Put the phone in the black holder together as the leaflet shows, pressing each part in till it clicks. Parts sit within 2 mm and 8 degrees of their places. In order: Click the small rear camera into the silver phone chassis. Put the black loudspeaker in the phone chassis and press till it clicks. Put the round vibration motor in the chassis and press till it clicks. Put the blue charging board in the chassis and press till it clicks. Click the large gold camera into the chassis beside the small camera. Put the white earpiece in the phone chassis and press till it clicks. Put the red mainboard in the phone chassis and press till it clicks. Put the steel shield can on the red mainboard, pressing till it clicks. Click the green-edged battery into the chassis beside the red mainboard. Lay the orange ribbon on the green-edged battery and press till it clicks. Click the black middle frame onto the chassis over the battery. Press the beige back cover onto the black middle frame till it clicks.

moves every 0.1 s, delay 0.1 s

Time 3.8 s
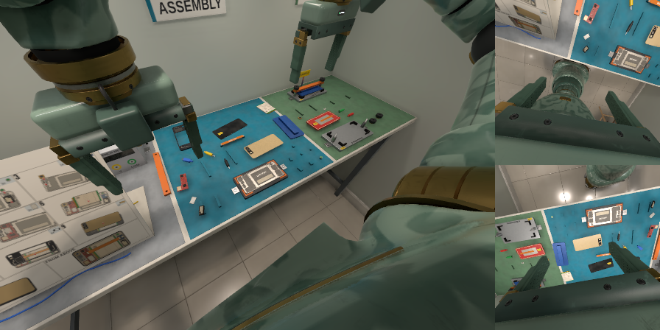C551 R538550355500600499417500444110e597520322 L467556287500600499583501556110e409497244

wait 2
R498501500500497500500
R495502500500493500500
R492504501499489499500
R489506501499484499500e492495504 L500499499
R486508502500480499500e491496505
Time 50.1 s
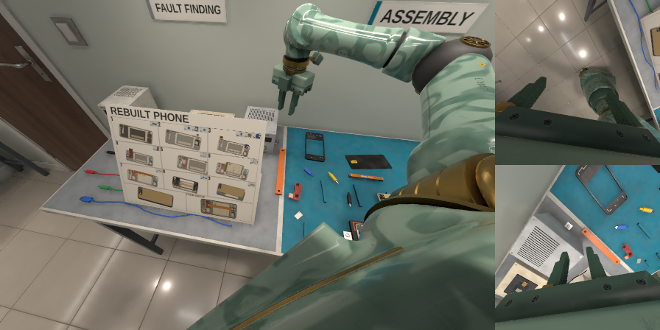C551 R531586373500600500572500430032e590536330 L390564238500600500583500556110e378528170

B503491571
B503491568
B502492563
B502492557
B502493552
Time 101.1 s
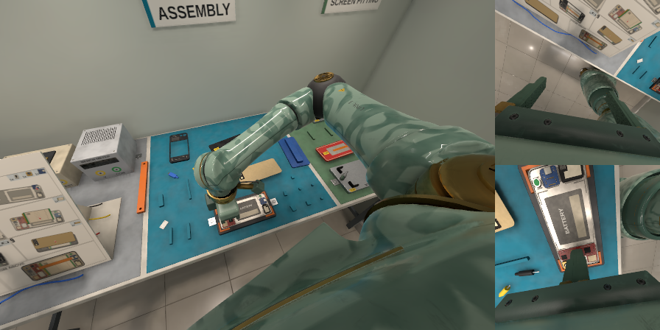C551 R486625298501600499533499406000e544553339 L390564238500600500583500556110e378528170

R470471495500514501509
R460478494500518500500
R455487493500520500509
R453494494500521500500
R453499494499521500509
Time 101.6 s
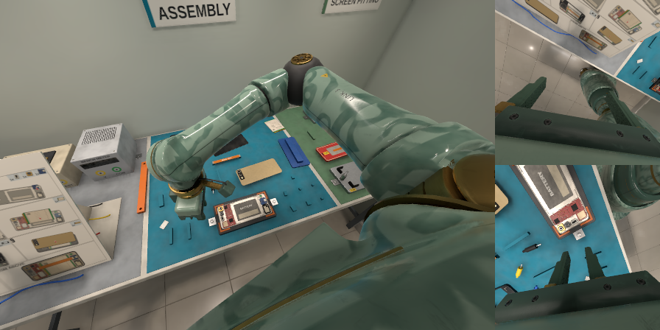C551 R467614295500600499504499400028e528544336 L390564238500600500583500556110e379528170

R453504493500521501500
R455509493500520501500
R458517495500518501500
R464523496500516501500
R477524497500511501500
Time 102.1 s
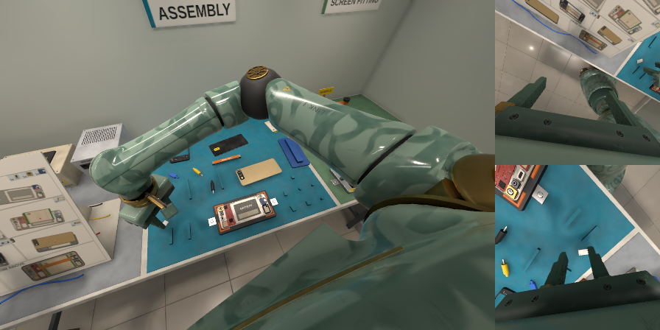C551 R443620292501600498468499405037e507545326 L390564238500600500583500556110e379528170

R489521499500505501500
R497513500
hold
hold
hold
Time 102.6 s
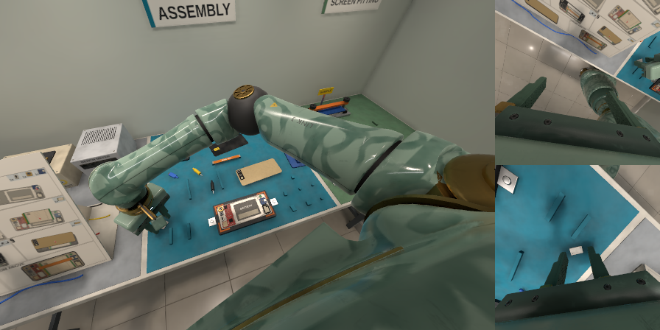C551 R438627291500600498461498408037e501551321 L390564238500600500583500556110e378528170

hold
R501502500
R501503501
R501504501
R501504500
R501505500
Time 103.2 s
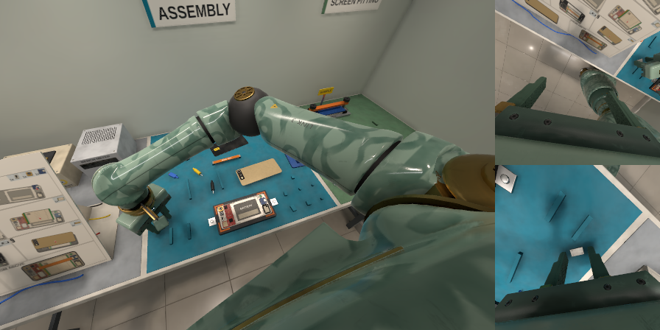C551 R438628291500600498461498408037e502552321 L390564238500600500583500556110e378528170

R501505500
R501505500
R500505500
R500500500
hold
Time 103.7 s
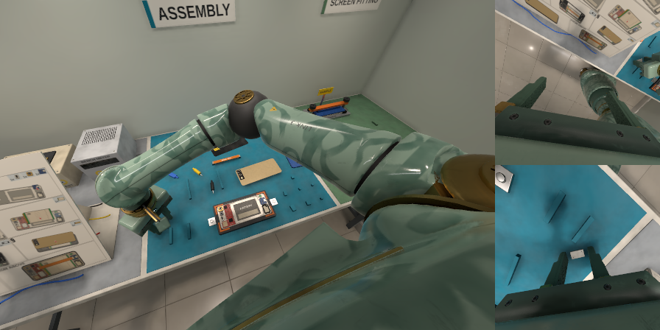C551 R438630292500600499461499408037e501554321 L390564238500600500583500556110e378528170

hold
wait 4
R501499500
hold
R500499499500500500463
hold
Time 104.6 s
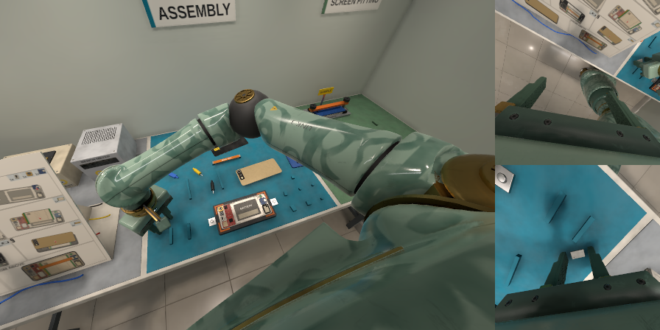C551 R439630291500600498461498408037e502553321 L390564238500600500583500556110e378528170

hold
hold
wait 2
R504485500500498500500
R510471500500496500500
R525467502500490500500
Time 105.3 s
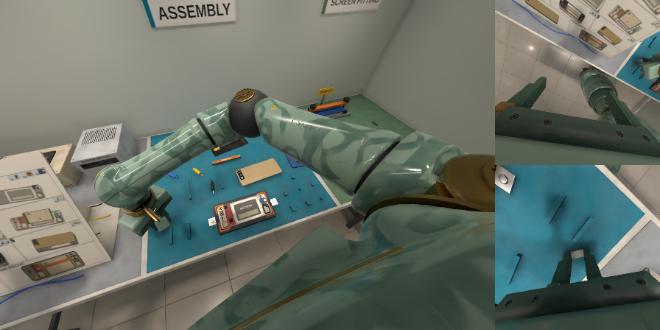C551 R439627291500600498462498408023e502552322 L390564238500600500583500556110e379528170

R541471502500483500500
R550479503500478500500
R554487502500477499500
R556495502501477498500
R556502503501476499500
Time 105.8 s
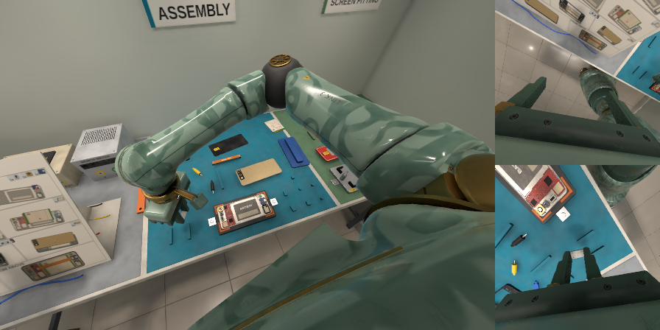C551 R460614293499600499492499400023e519543333 L390564238500600500583500556110e378528170

R555510503500476499500
R551517502500479499500
R536521502500485499500
R521522501500491499500
R509514500500496499500
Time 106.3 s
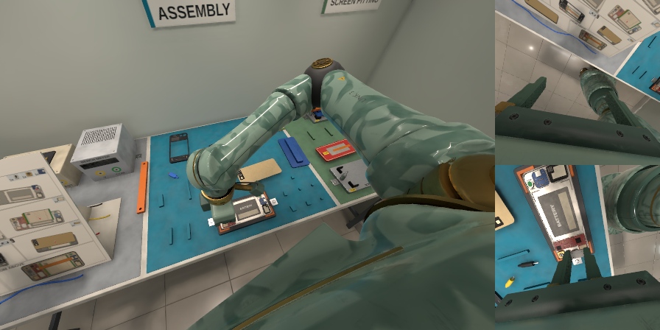C551 R486620294499600499530499405023e541548339 L390564238500600500583500556110e378528170

R503505499
hold
hold
R500502500
R499504500
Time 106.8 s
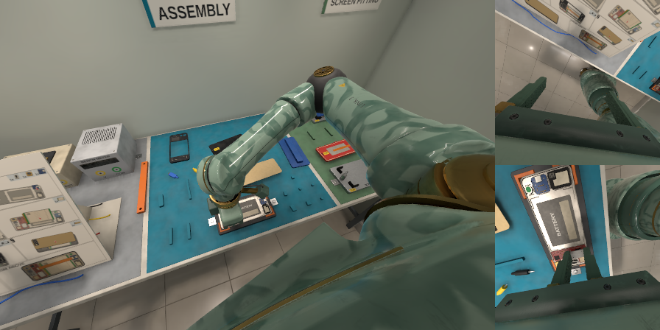C551 R488624294500600499533499406023e543550339 L390564238500600500583500556110e378528170

R500505499
R500504499
hold
R500500500500500500510
R500500500500500500508
